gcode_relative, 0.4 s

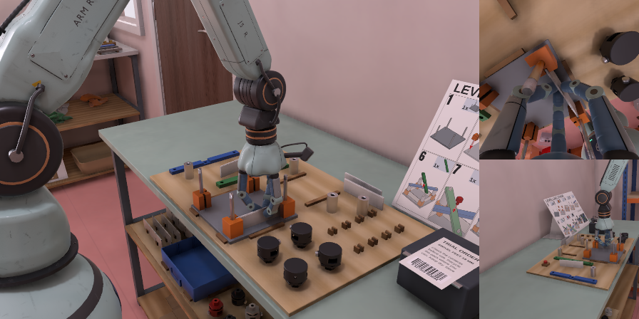R 377 -106 46, -3 -5 -100, -97 -25 4, 5, tips 0 -11 145, 10 6 145, -8 3 143. Base. Camera -223 -582 517, 67 60 -42, 66 -75 -3

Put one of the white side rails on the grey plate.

G91 G1 X0.9 Y1.4 Z26.2 A0.0 B0.0 C2.0 S29.3
M100 (thumb) 0.0 -11.5 1.0
M100 (index) 9.2 5.7 0.9
M100 (middle) -10.7 6.9 2.2
